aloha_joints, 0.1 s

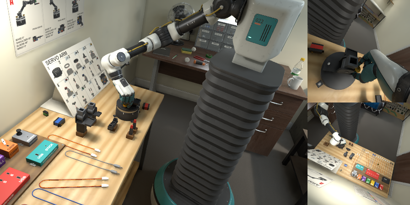R joints -2 50 78 88 -86 -101, 298 -449 96, 0 1 -100, 5 100 1, 13, tips 17 27 125, 15 66 126, 7 45 69, -10 41 61, -21 40 56. Torso joints 450. Base. Camera 1099 76 758, -76 -35 -55, -51 84 17
[-0.034, 0.869, 1.367, 1.530, -1.503, -1.754, 0.14, 0.017, 0.027, 0.125, 0.015, 0.066, 0.126, 0.007, 0.045, 0.069, -0.010, 0.041, 0.061, -0.021, 0.040, 0.056, 0.450, 0.000, 0.000, 0.000]

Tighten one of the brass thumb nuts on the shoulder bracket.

[-0.034, 0.869, 1.368, 1.530, -1.502, -1.754, 0.15, 0.007, 0.028, 0.125, 0.024, 0.066, 0.126, 0.007, 0.045, 0.068, -0.010, 0.041, 0.060, -0.021, 0.040, 0.056, 0.450, 0.000, 0.000, 0.000]
